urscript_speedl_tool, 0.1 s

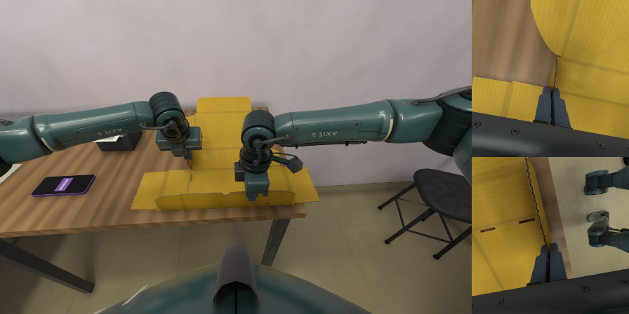R 42 418 289, -1 100 1, 5 1 -100, 3. L -149 404 426, -1 94 34, 100 0 5, 2. Base. Head 0 44. Camera 477, 0 69 72, 100 0 0

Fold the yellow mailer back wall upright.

speedl(in_tool([0.000, 0.000, 0.000, 0.00, 0.00, 0.00]), a=5) # right
rq_move(255) # right
speedl(in_tool([-0.019, 0.008, -0.010, 0.04, 0.22, -0.01]), a=5) # left
rq_move(254) # left
set_base([0.000, 0.000, 0.00])
set_head([0.00, 0.00])
